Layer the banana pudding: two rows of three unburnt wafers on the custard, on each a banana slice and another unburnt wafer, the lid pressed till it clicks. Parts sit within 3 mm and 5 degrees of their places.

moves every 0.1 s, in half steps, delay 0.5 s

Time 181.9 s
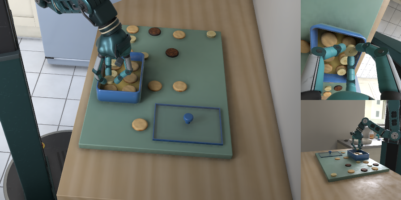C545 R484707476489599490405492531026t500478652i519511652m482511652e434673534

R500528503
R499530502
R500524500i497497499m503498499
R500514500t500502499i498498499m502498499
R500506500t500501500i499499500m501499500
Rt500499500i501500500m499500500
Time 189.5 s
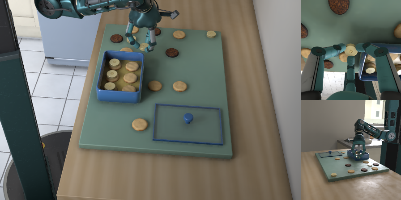C545 R509709520501600501448501414026t500478652i519511652m482510653e440674523

R477528459505520494500
R487524476503512497500
R495520488501506498500
R500512494
hold
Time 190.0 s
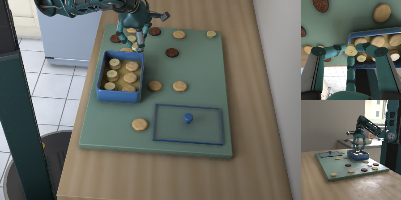C545 R502702507508599509432512427026t500478652i519511652m482510652e439674526

hold
hold
R499510502
R496520502
R496528502
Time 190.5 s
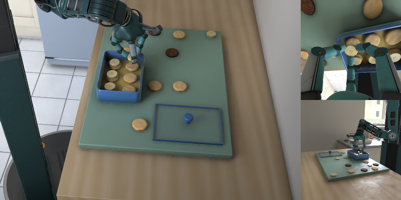C545 R500707503511599510427515433026t500478652i518511652m482510652e437674530

R499530502500502500500
R500524500
R500514500t500502499i498498499m502498499
R500506500t500501500i499499500m501499500
Rt500499500i501500500m499500500
Rt500498500i501501500m499501500
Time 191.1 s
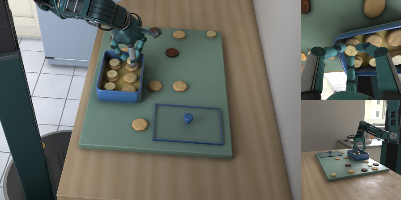C545 R499712503511599510427515433026t500478652i518511652m482510652e436673531

Rt500498500i502501500m498501500
Rt500498500
Rt500499500i502501500m497502500
hold
hold
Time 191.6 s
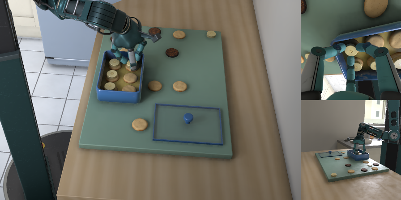C545 R499714503511599510427515434028t500477652i519511652m481511653e435673532

R500492500
R500480500500498500500
R500460503499494502500
R501446511499488502500
R500446531496478502500
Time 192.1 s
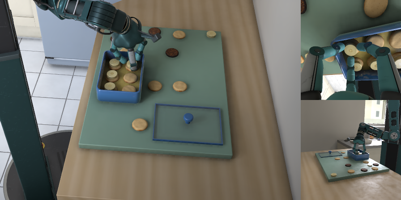C545 R499714503511599510427515434033t500475652i521512652m478512653e435673532

R498458548495468503500
R498480561495464503500
R499502567495462503500t500497500i503502500m498501500
R498518571496462502500
R498528574496464502500
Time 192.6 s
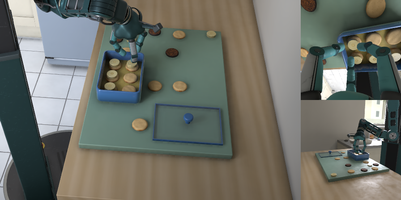C545 R499706505510599510431514429034t500475652i522512652m478513653e436674530

R496534573496464502500
R498536571495464503500
R500536568495464503500
R500536565496464502500
R499532551497468500500
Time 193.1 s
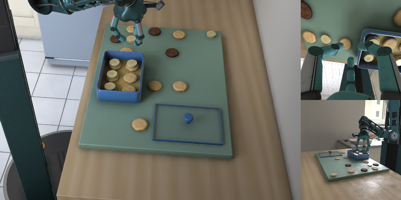C545 R499704521505600506457508410038t500473652i524514652m476514653e434673527

R499526536499476502500
R500518518499484502500
R499512507499490502500
R499506502
hold
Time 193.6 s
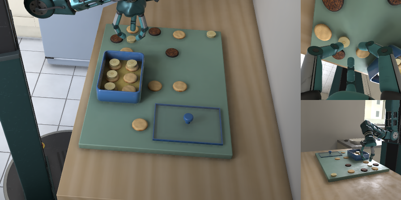C545 R498713539501600501488502401039t500472652i525514652m476514653e432673522

hold
R502510501
R502518504
R500520503
R500514500
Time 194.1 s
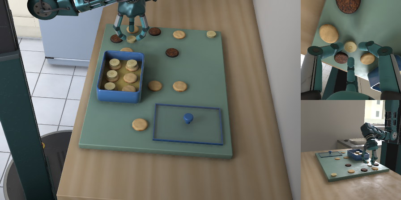C545 R498717542500600500499500400039t500472652i525514652m476514653e434674521

R500508500
hold
hold
Rt500502500i498499500m503498500
Rt500504500i496498500m505497500
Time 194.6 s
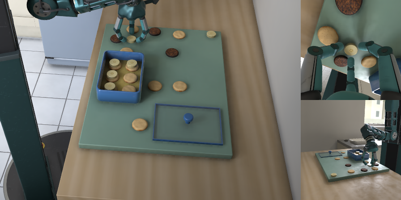C545 R498720543500600500499500400039t500472652i525514652m476514653e433674521

Rt500504500
Rt500504500i496498500m505497499
Rt500504500i496498500m505497499
Rt500504500i496497500m505497500
Rt500501500i498499499m502499499
Rt500502499i496497498m504498498
